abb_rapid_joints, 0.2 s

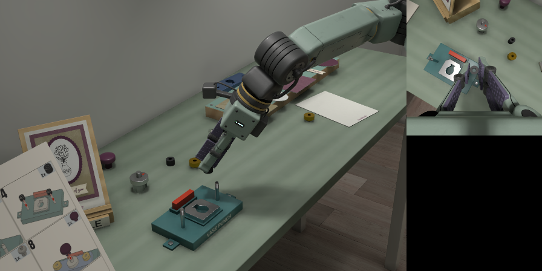R joints 47 100 -81 130 -104 71 57, 677 185 95, 46 28 -84, 52 -85 1, 17. Torso joints 587. Base. Camera 65 882 660, 58 -65 -48, -76 -65 -4
MoveAbsJ [47.3,99.7,-81.1,130.4,-103.8,71.4,56.9], vmax, fine, tool0;
g_MoveTo 17.3;
Set_torso [587.5];
Set_base [0.0,0.0,0.0];

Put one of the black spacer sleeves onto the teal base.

MoveAbsJ [48.1,99.5,-79.1,133.4,-102.0,70.8,54.8], vmax, fine, tool0;
g_MoveTo 9.8;
Set_base [-0.1,0.0,0.0];
